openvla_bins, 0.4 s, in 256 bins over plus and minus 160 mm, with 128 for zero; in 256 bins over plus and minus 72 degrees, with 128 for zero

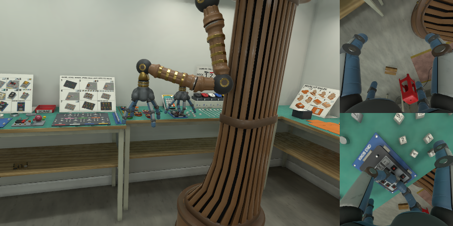R 87 -5 1911, -7 97 25, 32 26 -91, 8, tips 0 -13 163, 127 0 171, 0 14 163, -127 0 171. L -153 32 1292, -7 97 25, 78 -10 62, 195, tips 0 110 179, 110 0 179, 0 -110 179, -110 0 179. Base. Camera 1276, 7 -97 -25

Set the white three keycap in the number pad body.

126 122 131 130 128 129 19 128 123 129 130 128 127 128 134 129 125 128 126 128 128 128 128 128 128 255 128 128 128 128 128 128 128 128 128 128 128 128 128 128 128
